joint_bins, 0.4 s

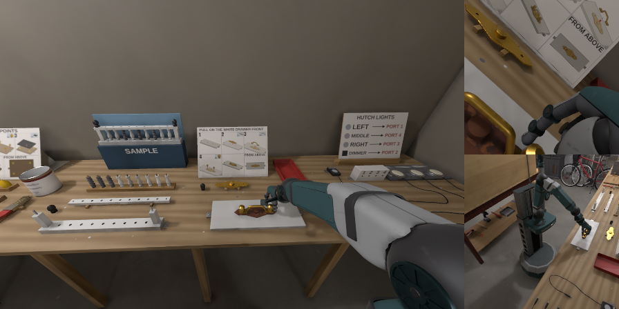R joints -12 3 124 15 0, 519 116 905, 0 0 -100, 98 21 0, 3, tips -1 33 124, 30 60 126, 7 43 70. Torso joints 478. Base. Head 12 31. Camera 28 191 1453, 84 17 -52, 20 -98 0

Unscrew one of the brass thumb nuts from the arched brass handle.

128 128 128 128 128 44 142 121 128 115 134 128 128 128 128 128 128 128 128 128 128
